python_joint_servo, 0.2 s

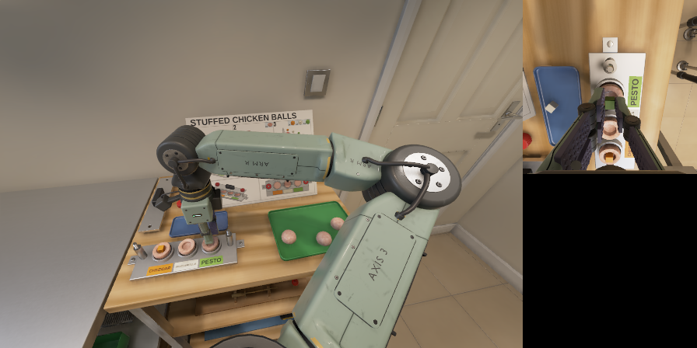R joints 59 111 -70 130 -61 91 -15, 548 70 66, 0 0 -100, -100 0 0, 14. Torso joints 591. Base. Camera 241 -14 475, 79 -13 -60, -17 -99 0
arm.servo_j([1.037, 1.936, -1.218, 2.273, -1.072, 1.586, -0.263])
arm.gripper.move(0.014)
torso.move(0.591)
base.move(0.000, 0.000, 0.000)

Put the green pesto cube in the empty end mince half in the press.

arm.servo_j([1.037, 1.925, -1.236, 2.285, -1.088, 1.573, -0.258])
arm.gripper.move(0.012)
torso.move(0.592)
